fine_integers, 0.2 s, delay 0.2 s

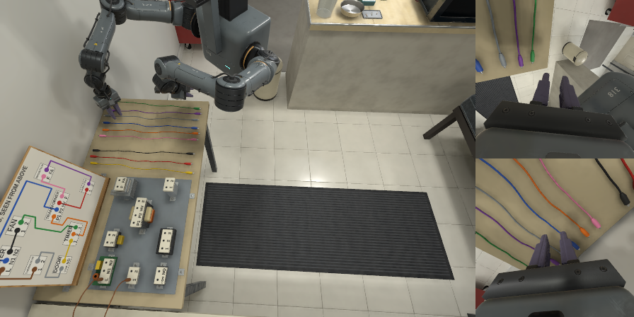R 611 -194 67, 13 9 -99, 99 8 13, 23. L 296 11 131, -55 -15 -82, -65 -54 54, 23. Base. Camera 679 723 986, -31 -31 -90, -70 71 -1
61106,-19409,6654,20915,22870,2373,2329,29581,1051,13099,23704,-12167,-6138,2329,0,0,0

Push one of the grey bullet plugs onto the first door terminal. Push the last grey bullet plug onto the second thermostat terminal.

62027,-20985,6666,17513,23262,652,2329,30794,1424,10826,25348,-12743,-6714,2329,-1,1,1
